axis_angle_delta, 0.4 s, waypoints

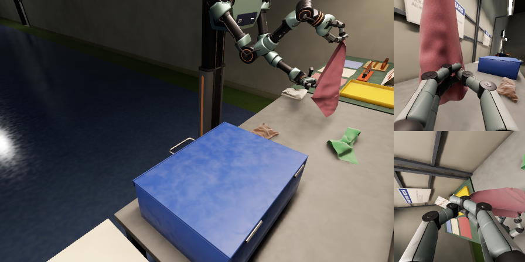R 660 -44 1257, 64 60 -47, -16 -50 -85, 0, tips 0 1 142, 12 -9 141, -12 3 148. L 602 -16 1000, 58 -80 17, -81 -59 0, 0, tips 0 1 145, 12 -4 146, -12 -3 147. Base. Camera 888 -1325 1458, -55 64 -54, 76 65 0

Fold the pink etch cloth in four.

right position: -3.5 -2.6 -0.5; rotation: 0.45 0.85 0.27 9.1; thumb: 0.0 2.3 -1.6; index: 0.0 -1.1 -0.8; middle: 0.0 -2.7 -1.7
left position: -3.2 3.7 1.0; rotation: 0.80 0.02 -0.59 9.7; thumb: 0.0 -2.9 -2.1; index: 0.0 2.4 -1.3; middle: 0.0 2.3 -1.4
base: 0.0 0.0 0.0
